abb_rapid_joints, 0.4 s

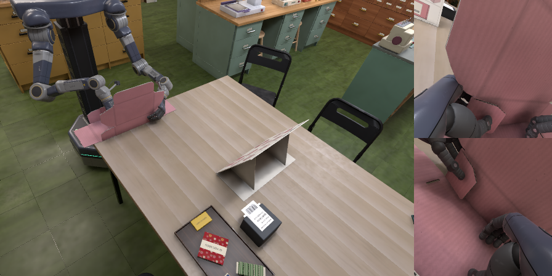R joints 29 46 -70 91 24 -74 35, 547 -66 17, 1 0 -100, 97 23 1, 51, tips 15 14 124, 21 80 125, 4 80 125, -12 80 121, -28 82 109. L joints 20 33 -23 63 75 -56 4, 624 68 50, -2 -90 -42, -100 2 0, 11, tips 16 -38 122, 21 -64 125, 4 -63 125, -12 -60 122, -27 -62 109. Torso joints 466. Base. Camera 1569 -466 992, -47 52 -71, 66 74 11
T_ROB_R: MoveAbsJ [28.8,46.3,-70.3,90.8,23.6,-73.7,35.0], vmax, fine, tool0;
T_ROB_R: g_MoveTo 51.1;
T_ROB_R: Set_thumb [15.1,13.7,124.3];
T_ROB_R: Set_index [21.0,79.8,125.4];
T_ROB_R: Set_middle [4.2,79.8,125.4];
T_ROB_R: Set_ring [-12.4,79.9,121.1];
T_ROB_R: Set_little [-27.6,81.6,109.2];
T_ROB_L: MoveAbsJ [20.1,33.2,-22.8,63.0,74.9,-55.9,4.0], vmax, fine, tool0;
T_ROB_L: g_MoveTo 10.5;
T_ROB_L: Set_thumb [15.6,-38.1,122.3];
T_ROB_L: Set_index [21.4,-64.5,125.5];
T_ROB_L: Set_middle [4.3,-62.8,124.9];
T_ROB_L: Set_ring [-12.3,-60.5,121.8];
T_ROB_L: Set_little [-27.3,-61.9,108.9];
Set_torso [465.5];
Set_base [0.0,0.0,0.0];

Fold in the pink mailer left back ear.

T_ROB_R: MoveAbsJ [28.9,45.4,-71.0,89.7,22.9,-72.6,35.0], vmax, fine, tool0;
T_ROB_R: g_MoveTo 35.9;
T_ROB_R: Set_thumb [16.0,23.0,123.6];
T_ROB_R: Set_index [21.0,80.5,125.5];
T_ROB_R: Set_middle [4.1,80.3,127.0];
T_ROB_L: MoveAbsJ [22.3,34.5,-22.3,63.1,74.1,-58.9,4.0], vmax, fine, tool0;
T_ROB_L: g_MoveTo 32.7;
T_ROB_L: Set_thumb [15.4,-23.2,124.4];
T_ROB_L: Set_index [20.8,-73.0,125.6];
T_ROB_L: Set_middle [4.3,-68.8,125.2];
T_ROB_L: Set_ring [-12.4,-69.8,121.2];
T_ROB_L: Set_little [-27.2,-69.4,108.9];
Set_base [0.1,0.1,0.0];
